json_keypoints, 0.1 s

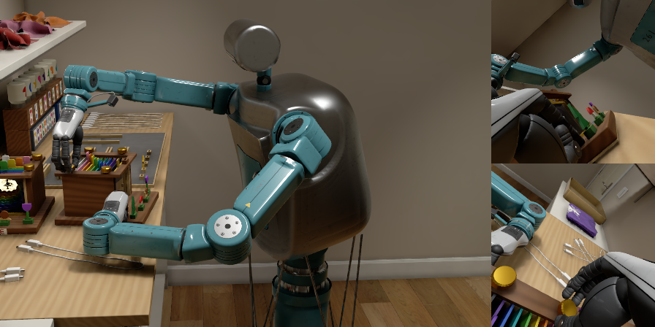R 626 1 154, -1 0 -100, 58 81 -1, 22, tips 15 28 124, 24 65 125, 6 66 125. L 511 66 28, -24 -73 -64, 20 60 -77, 0, tips 21 -44 81, 17 -51 125, 6 -44 75. Base. Camera 705 1598 638, -30 -91 -30, -95 31 1
{"right": {"points": [627.1, 1.5, 273.9, 614.0, -16.1, 154.1, 638.6, 18.2, 153.7], "thumb": [15.5, 28.3, 124.1], "index": [24.0, 65.1, 125.1], "middle": [6.2, 65.9, 124.9]}, "left": {"points": [540.0, 153.7, 104.6, 513.2, 71.8, 20.6, 509.3, 59.7, 36.0], "thumb": [20.9, -44.3, 80.6], "index": [16.7, -50.6, 125.2], "middle": [6.1, -43.5, 74.6]}, "base": [0.0, 0.0, 0.000]}

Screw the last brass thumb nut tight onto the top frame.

{"right": {"points": [627.6, 1.5, 273.4, 620.8, -12.4, 153.3, 634.3, 15.7, 153.4], "thumb": [16.0, 40.6, 120.6], "index": [23.0, 61.3, 123.7], "middle": [6.2, 61.5, 122.9]}, "left": {"points": [540.1, 153.9, 102.4, 513.3, 72.2, 18.1, 509.3, 60.1, 33.5], "thumb": [21.4, -44.1, 80.6], "index": [16.7, -51.0, 124.4], "middle": [6.1, -43.6, 74.6]}, "base": [0.1, 0.1, 0.000]}
